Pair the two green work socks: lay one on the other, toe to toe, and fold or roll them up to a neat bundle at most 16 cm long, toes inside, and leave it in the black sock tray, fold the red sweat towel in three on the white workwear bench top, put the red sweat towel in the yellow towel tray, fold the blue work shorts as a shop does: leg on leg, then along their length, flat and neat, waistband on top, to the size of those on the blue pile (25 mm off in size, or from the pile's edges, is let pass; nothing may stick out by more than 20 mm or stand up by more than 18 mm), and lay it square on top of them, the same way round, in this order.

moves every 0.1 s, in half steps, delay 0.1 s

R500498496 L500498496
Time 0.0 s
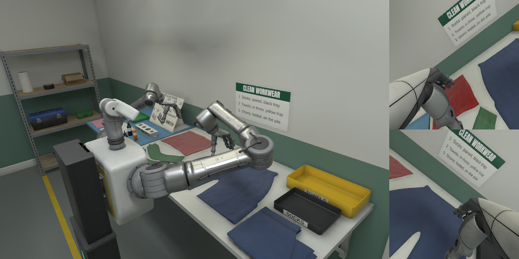C522 R523650549500600500578500562104t509490633i525612635m507613635r489613631e551609461 L454635637500600500422500438104t509510633i525388635m507387635r489387631e360632629

B500502500
B498508500
B496517500
L494498502 B495526500
B493534500
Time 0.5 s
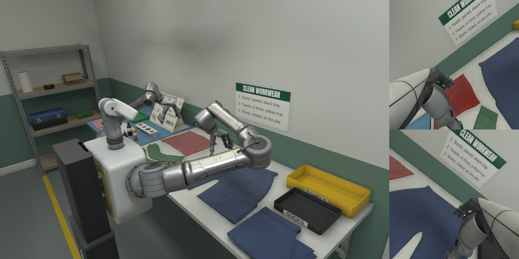C522 R519650552500600500578500562104t509490633i525612635m507613635r489613631e546609464 L450634640500600500422500438104t509510633i525388635m507387635r489387631e355632633

R494498504 B491542501
B490549501
R496498500 B489555500
B488561500
B487565501
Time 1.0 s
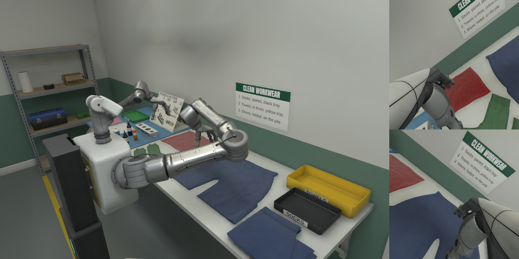C522 R499650570500600500578500562104t509490633i525612635m507613635r489613631e526609482 L429634658500600500422500438104t509510633i525388635m507387635r489387631e335632649

B486569501
B485571501
B485573500
B485573500
B485572501
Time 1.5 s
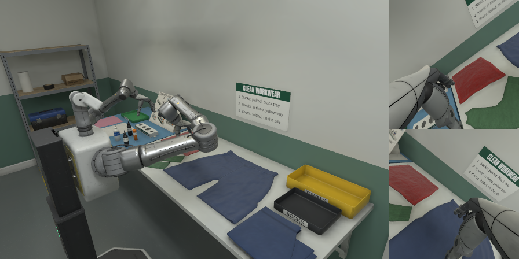C522 R469650594500600500578500562104t509490633i525612635m507613635r489613631e497609506 L400634682500600500422500438104t509510633i525388635m507387635r489387631e306632673

B485570501
B486567501
B487564500
B488559501
B489553500
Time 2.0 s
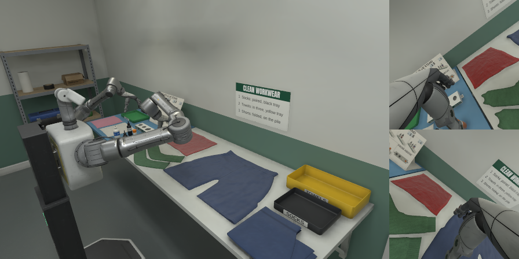C522 R442650617500600500578500563104t509490633i525612635m507613635r489613631e471609528 L373634704500600500422500437104t509510633i525388635m507387635r489387631e279632695

B491546500
B492539500
B494531501
B495523501
B497514500
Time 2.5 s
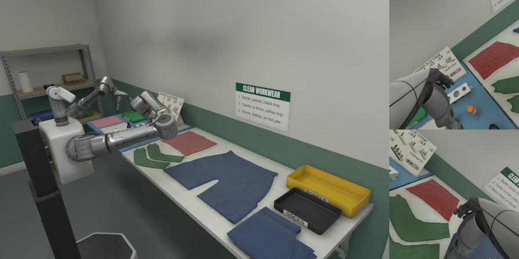C522 R427650629500600500578500563104t509490633i525612635m507613635r489613631e456609540 L357635717500600500422500437104t509510633i525388635m507387635r489387631e264632708

hold
hold
hold
hold
hold
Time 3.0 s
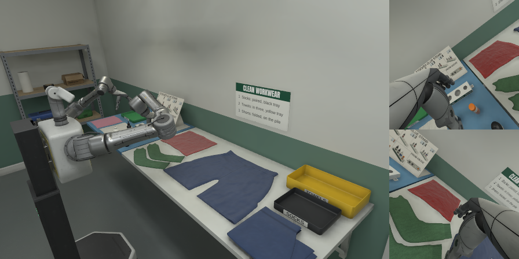C522 R427650629500600500578500563104t509490633i525612635m507613635r489613631e455609541 L357634717500600500422500437104t509510633i525388635m507387635r489387631e263632708

hold
hold
hold
L500498494
R500502496500498500500t500501500i500499500m500499500r500499500 L503502490500502500500t500499500i500501500m500501500r500501500
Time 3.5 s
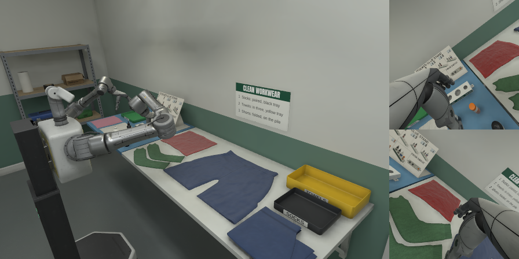C522 R427650630500600500578500563104t509490633i525612635m507613635r489613631e455609541 L357634717500600500422500437104t509510633i525388635m507387635r489387631e262632708

R498506494500496500500m500498500r500498500 L509508481500504500500i500502500m500502500r500502500
R501514488500490500500t500502501i500499501m500499500r500497500 L520520463500508500500t500498501m500501500r500504500
R503522484500486500500t500510502i500494501m500496500r500494500 L529530448500510500500t500490502i500505501m500504500r500507500
R505532482502484500500t500503500i500497500m500499500r500499500 L536542438500512500500t500497500i500503500m500501500r500501500
R503538482502482500500t501504500i500496500m500496500r500497500 L540548432500514500500t501496500i500505500m500504500r500502500
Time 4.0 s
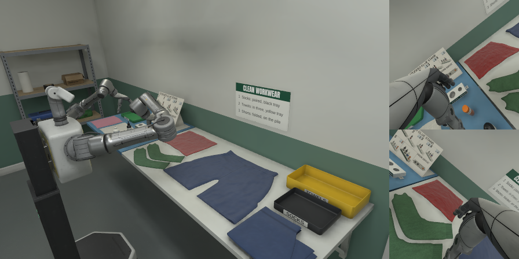C522 R427654628500600500572500570094t510496634i525604637m506609635r489608631e456612537 L362641708500600500418500443096t510504634i525393636m506391635r489393631e267636709

R503542480500482500500t501504499i500498498m500495500r500495500 L540554432500516500500t501496499i500504500m500505500r500504500
R503542482500482500500t501506500i500498498m500494500r500494500 L536556436500516500500t501494500i500505500m500507500r500507500
R503544484500482500500i500498498m500495500r500495500 L534560440500514498500i500505500m500505500
R501546484500482502500t501503499i500496499m500494500r500495500 L532562442500514498500t501497499i500505500m500506500r500505500
R501548484500482502500m500495500r500495500 L532564446500514500500i500505500m500505500r500505500
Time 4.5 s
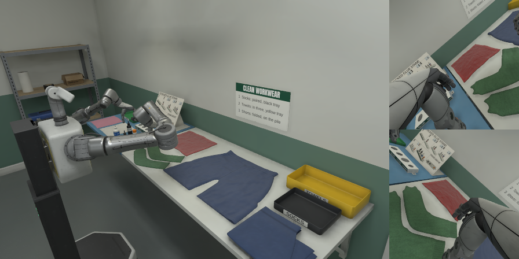C522 R428666624500600500559500580083t511502634i524600636m506602635r489601631e457619528 L372656693500600500411500454082t511498634i525400635m506399635r489399631e275647709

R501550486502484500500t501505500i500495500m500494500r500494500 L529566450500514500500t501495500i500505500m500506500r500506500
R501552488502484500500i500495500m500495500r500495500 L527566454500512500500i500505500m500505500r500505500
R501552488500484500500t501505500i500494500m500494500r500494500 L523568455500512500500t501495500i500505500m500506500r500505500
R501552490500486500500t501504500m500495500r500495500 L521570459500512500500t501496500i500505500m500505500r500505500
R501556490500486500500t501505500i500495500m500494500r500495500 L518574463500510498500t501495500i500505500m500506500r500505500
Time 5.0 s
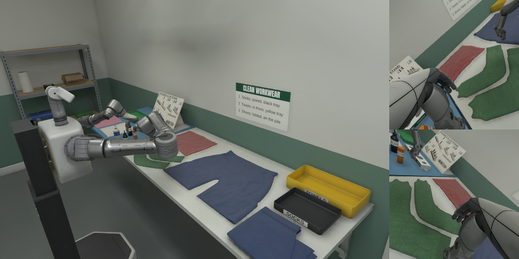C522 R428680621500600500547500588067t512509634i524591635m506593635r489592631e457627521 L379674681499600501407500464067t512491634i525408635m506408635r489408631e281660706

R501558492500486500500t501507500i501495500m500495500r500495500 L518576467500510498500t501493500i500505500m500505500r500505500
R501560492502486500500t501505500i501495500m500495500r500495500 L516578471500510500500t501495500i500505500m500505500r500505500
R498558494502488500500t501504500i500495500m500495500r500495500 L514574477500508500500t501496500i500505500m500505500r500505500
R498552494500490500500t501504500i500495500m500495500r500495500 L509566481500506500500t501496500i500505500m500505500r500505500
R498536496500494500500m500495500r500496500 L505548486500506498500i500504500m500505500r500504500
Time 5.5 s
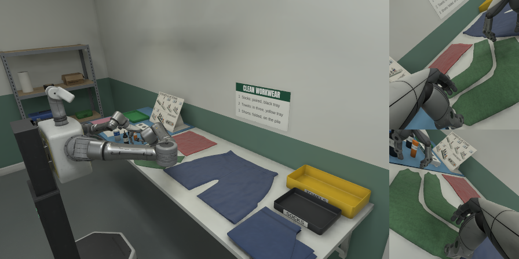C522 R429695620500600500537500593052t513516634i525584636m506585635r489585631e457636517 L383693674500600500404500472052t513484634i525416635m506416635r489415631e282673700

R498522498500496500500t501504500 L503530492t501496500
R498508498t500507499i499495499 L500512496t500493499i500504499
Rt501517497i499489498m500495499 Lt501482497i499510498m500505499
Rt500500501i500501500m500499500 L498498498t500500501i500499500m501500500
Rt499495501m500501500 Lt499505501m500499500
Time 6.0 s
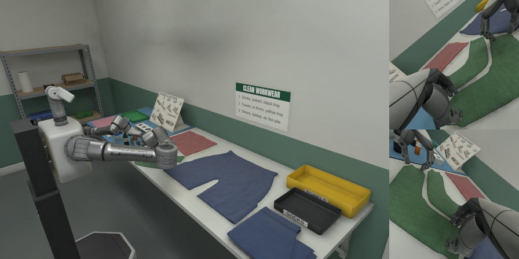C522 R429698619500600500535500594033t515528633i524575634m506579635r489582631e456637517 L384698673500600501404501473032t515471633i524424634m506421635r489418631e281676698

hold
Ri500502500
hold
R498496498 L498496498
hold
hold
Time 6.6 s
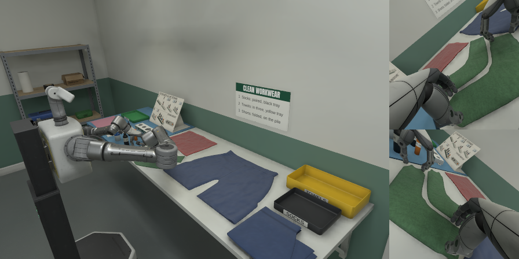C522 R429697619500600500535500594046t514520634i525582635m506582635r489582631e456637517 L384697673500600500404501473045t514480634i525418635m506419635r489418631e281676698

hold
R498502500t501503500i500497500m500497500r500496500 L498502500t501497500i500503500m500503500r500503500
R498508500t500506499i500498500m500499500 L498508500t500495499i500502500m500501500r500504500
R498512500t501518497i499491499m500495499 L498512498t501482497i500508499m500504499
R498512498t500501500i500499500m500498500 L498510498t500499500i500501500m500501500
R498510498t500507499i500496500m500497500 L500506498500500500500t500493499i500504500m500503500
R498510498t499492502i501503501m500501501 L500504498t499508502i500498501m500500501
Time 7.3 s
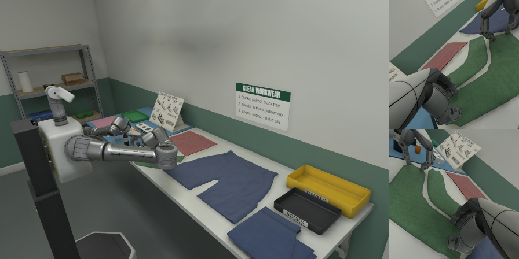C522 R429700619500600500535500594032t515529633i524576635m506578635r489578631e456639517 L383700673500600500404500473032t515471633i525423635m506422635r489421631e280677698

R498510498 Lt499505501
R500508498t499494501m500501500 L498500500t499506501
R500504500 L498500500
R498504500 L498504500
R498504498 L498506498
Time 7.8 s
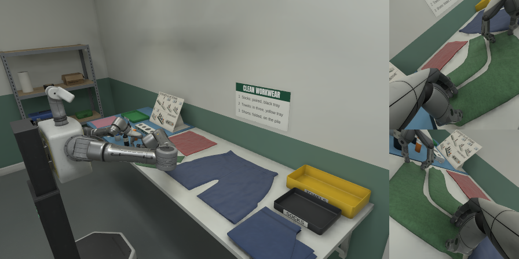C522 R429702619500600500535500594038t514524634i525578636m506578635r489578631e456640517 L384700673500600500404500473038t514476634i525422636m506422636r489422631e280677697

R498504498 L498506498
R500504498
R498506498
R498506498 L498500500
R498504500 L498502500
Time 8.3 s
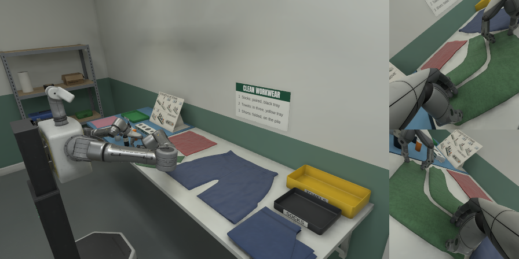C522 R428704619500600500535500594038t514524634i525578636m506578635r489578631e456641517 L384702673500600500404500473038t514476634i525422636m506422636r489422631e280678697

R500504500
L500500498
R498500498
hold
hold
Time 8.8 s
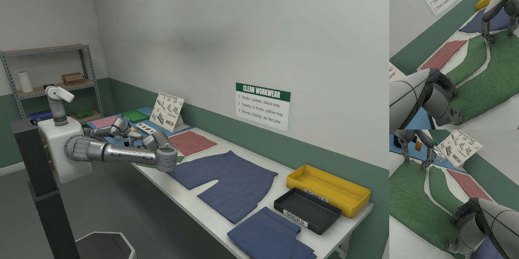C522 R429705619500600500535500594038t514524634i525578636m506578635r489578631e456641517 L384702673500600500404500473038t514476634i525422636m506422636r489422631e280678697

hold
Ri499500500 L498502500
R498502498t500499500 L498510500
R498504498 L498514498
L498512498
Rm501501501 L500504498
hold
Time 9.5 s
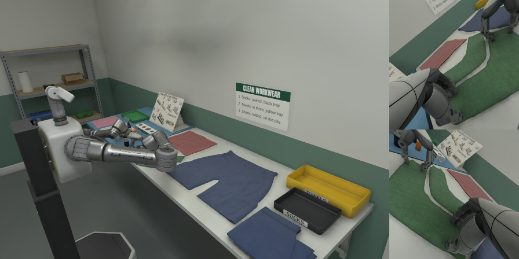C522 R428705619500600500535500594039t514523634i524578635m506578635r489578631e456641517 L383705673500600500404500473038t514476634i525422636m506422635r489422631e279679696

Ri501500500
L498502498m500499500
hold
Rm500501501 Li501499500
L500504500
Rm499501501
Lm501499500
Rm499501500
Ri500501500
R500506498m500501500
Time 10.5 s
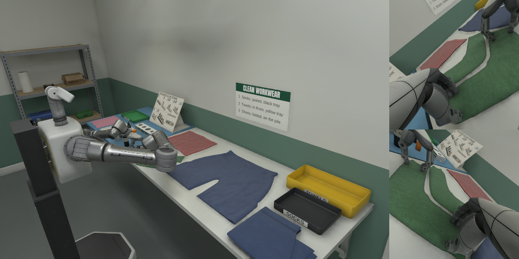C522 R429705619500600500535500594039t514523634i525578635m506578635r489578631e456641517 L384705673501600500404501473038t514476634i525423635m507422635r489422631e279680696

hold
Li500498500
Lm499499501
R498504498t500501500r500498500 Lt500499500i500499500r500502500
Rt501512498i499494499m500497499r500495500 L498502498t501489498i499505500m499502500r500505500
Rt502523494i499488497m500494498 Lt502479495i499511498m500505499
Rt503530491i498483496m500491498r500496500 Lt502473492i499515497m500508498r500504500
Rt502527490i499484496m500490498r500496500 Lt502473490i499517495m500510497r500504500
Rt500514495i499490498r500496500 Lt500487496i499510498m500507499r500505500
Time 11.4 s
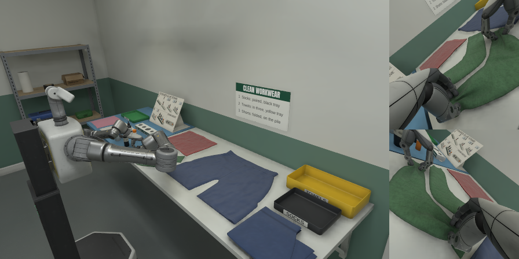C522 R429705619500600500535500594003t519548628i524565632m506571633r489573631e456642517 L384705673500600500404500473006t518454629i524434633m506429633r489427631e279680696

R498500498t498502500i500495499m500496500r500495500 L498500498t498500501i500503500m500502501r500505500
R500502498t498497502i500497500m500499501r500495500 L500502498t498504502i500502500r500505500
R500504500t498494503i500498500r500495500 Lt498506503i500501500m500500501r500504500
Rt498493503i500500501m500501501r500496500 L498504500t498507503i500499501m500499501r500503500
R498504498t498492503i500502501m500501502 L498504500t498507503
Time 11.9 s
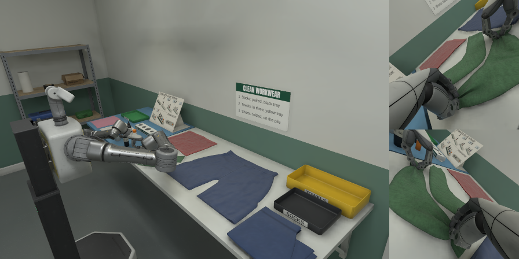C522 R429705619500600500535500594002t518546630i524563633m506565633r489565631e456642517 L384705673500600500404501473004t518455631i524436633m506434633r489434631e279680696

Rt498493503i501503502 Lt498506502i500498501r500502500
Rt498494502m500502502 Li500497501r500501500
Rt498493501i501505501m500504501r500504500 Lt498507501i501495501m500497501r500497500
Rt498490501i500507501m500506501r500507500 Lt498510502i501493502m500496502r500493500
Rt498490501i500508501r500508500 Lt498510502i501493502m500495502r500492500
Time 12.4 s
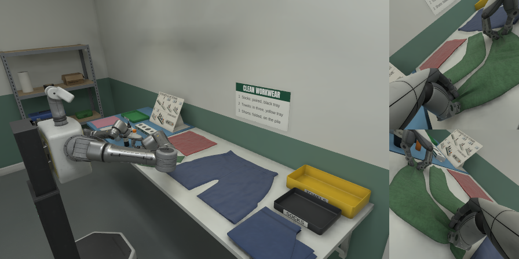C522 R428705619500600500535500594013t517537633i524566634m506567634r489567631e456642517 L384705673501600500404501473013t517462633i525434634m506432634r489433631e279680696

Rt498491502i500507502m500505502 L498504500t498510501i500493501
Rt499492502i501506502m501505502 Lt499508501i500494501m500496501
Rt499493502i501506502 Lt499507501i500495501m500496501
R500506498t499494501i501505501 L500504500t499505501i501496501
R500506498t500503500i500499500m499500500r500496500 Lt500499500i500501500m500501500r500502500
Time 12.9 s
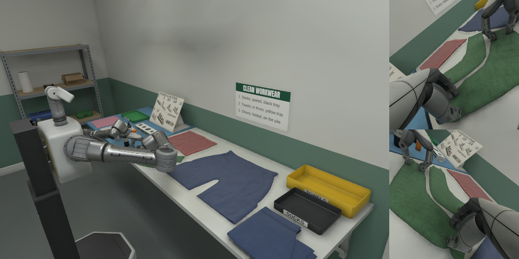C522 R428705619500600500535500594026t515529634i525571636m507572635r489572631e456641517 L384705673501600500404501473027t515472634i525428635m506428635r489428631e279680696

Rt501511497i500494498m500497499r500493500 Lt501488498i500505499m500503499r500506500
R500504498t502519495i499490497m500495498 Lt502475492i499513496m500507497
Rt502521493i499489496m500494498 L498504498t504466486i498518493m500510496
R498502498t502524490i498487496m499493498 Lt503471486i498517494m500510497r500502500
Rt502522489i498487495m499493498r500499500 Lt501479489r500502500
